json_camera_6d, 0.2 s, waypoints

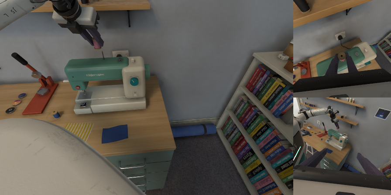R 217 20 130, -45 -22 87, 84 -44 33, 128. L -208 -231 589, 11 17 98, 98 12 -13, 28. Camera 585, 0 -73 -68
{"right": {"position": [0.217, 0.020, 0.130], "rotation": [-0.306, -0.874, -0.377, 0.838, -0.435, 0.328], "gripper": 0.128}, "left": {"position": [-0.208, -0.231, 0.589], "rotation": [0.141, -0.978, 0.155, 0.984, 0.122, -0.128], "gripper": 0.028}}

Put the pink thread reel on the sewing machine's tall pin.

{"right": {"position": [0.216, 0.020, 0.129], "rotation": [-0.306, -0.874, -0.377, 0.838, -0.435, 0.329], "gripper": 0.128}, "left": {"position": [-0.202, -0.238, 0.608], "rotation": [0.141, -0.979, 0.145, 0.984, 0.123, -0.126], "gripper": 0.000}}
